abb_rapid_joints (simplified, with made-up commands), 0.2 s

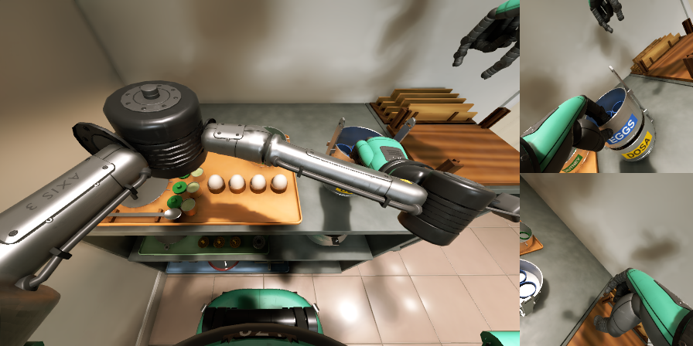R joints 105 73 -66 80 91 -82 -7, 557 -447 1098, 0 0 -100, 97 26 0, 29, tips 15 16 124, 15 77 125, 6 43 74, -10 40 66, -22 39 59. L joints 98 -15 -96 96 27 -97 99, 412 -243 936, 40 -7 -92, -90 18 -40, 0, tips 14 -42 123, 23 -53 125, 6 -54 125, -10 -43 56, -22 -42 51. Torso joints 204. Base. Head 0 42. Camera 157 0 1244, 62 0 -79, 0 -100 0
T_ROB_R: MoveAbsJ [104.6,73.1,-65.7,80.5,91.3,-82.0,-7.5], v10, fine, tool0;
T_ROB_R: g_MoveTo 29.3;
T_ROB_R: Set_thumb [14.8,16.1,124.2];
T_ROB_R: Set_index [15.1,77.3,125.2];
T_ROB_R: Set_middle [6.0,43.4,74.4];
T_ROB_R: Set_ring [-10.0,39.9,66.0];
T_ROB_R: Set_little [-21.7,39.1,59.5];
T_ROB_L: MoveAbsJ [97.7,-14.5,-96.0,96.5,27.5,-96.5,99.1], v10, fine, tool0;
T_ROB_L: g_MoveTo 0.0;
T_ROB_L: Set_thumb [14.5,-42.0,122.7];
T_ROB_L: Set_index [23.2,-53.1,124.8];
T_ROB_L: Set_middle [6.4,-53.8,124.9];
T_ROB_L: Set_ring [-9.9,-42.7,55.7];
T_ROB_L: Set_little [-21.8,-41.6,50.7];
Set_torso [203.6];
Set_base [0.0,0.0,0.0];
Set_head [0.0,41.9];

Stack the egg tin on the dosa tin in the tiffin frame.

T_ROB_R: MoveAbsJ [104.7,73.1,-65.7,80.6,91.3,-82.0,-7.4], v10, fine, tool0;
T_ROB_R: Set_thumb [14.6,16.1,124.4];
T_ROB_R: Set_index [14.9,77.5,125.2];
T_ROB_R: Set_middle [5.9,43.4,74.7];
T_ROB_R: Set_ring [-10.1,40.1,65.5];
T_ROB_R: Set_little [-21.1,39.1,58.9];
T_ROB_L: MoveAbsJ [95.5,-14.2,-94.7,96.0,26.5,-96.6,97.3], v50, fine, tool0;
T_ROB_L: Set_thumb [22.5,-87.0,89.7];
T_ROB_L: Set_index [17.3,-27.1,109.8];
T_ROB_L: Set_middle [3.2,-24.9,102.9];
T_ROB_L: Set_ring [-10.1,-42.9,55.5];
T_ROB_L: Set_little [-21.0,-40.8,51.6];
Set_base [0.2,0.0,0.0];
